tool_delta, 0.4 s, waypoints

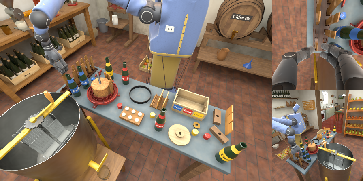R -551 642 765, 3 100 -2, 90 -3 -42, 19, tips 0 -22 177, 15 20 178, -15 20 178. Base. Camera 824, 1 75 66, 100 -1 0

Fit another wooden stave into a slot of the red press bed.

R499498536500500500499t500499500i500499500m500500500 B500500500
